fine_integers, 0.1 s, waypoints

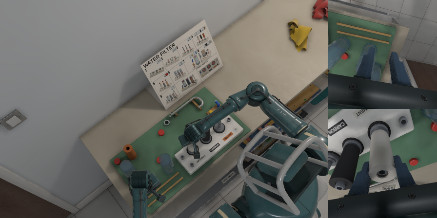R 453 67 987, 26 -8 -96, 26 97 -1, 40. L 360 361 1062, 0 0 -100, 0 100 0, 28. Base. Camera -39 374 2393, 44 -20 -88, -62 -78 -13
45336,6675,98747,3752,28440,-611,4027,36015,36084,106217,-20,31374,37,2778,0,0,0

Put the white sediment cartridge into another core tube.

45340,6674,97365,3610,28384,-621,3069,36043,36050,106243,-26,31425,23,2777,41,-37,5
